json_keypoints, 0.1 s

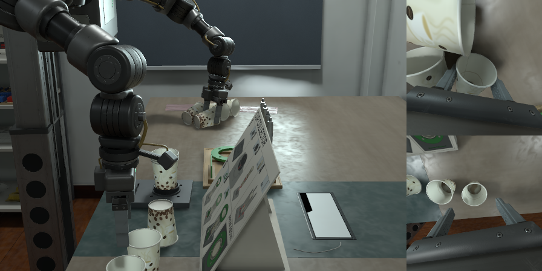R 238 -748 177, -1 0 -100, 6 -100 0, 90. L 455 361 31, -17 -12 -98, 55 -83 0, 63. Base. Camera 352 -1556 625, 4 94 -33, 100 -4 -1
{"right": {"points": [239.5, -747.7, 296.5, 234.6, -693.1, 176.6, 241.2, -802.5, 176.5]}, "left": {"points": [475.6, 374.9, 148.8, 478.5, 326.2, 31.5, 432.4, 395.8, 31.2]}, "base": [0.0, 0.0, 0.000]}

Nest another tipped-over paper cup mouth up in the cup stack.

{"right": {"points": [239.5, -747.9, 296.4, 234.6, -693.3, 176.4, 241.2, -802.6, 176.4]}, "left": {"points": [475.6, 374.9, 152.8, 478.6, 326.1, 35.5, 432.5, 395.7, 35.1]}}
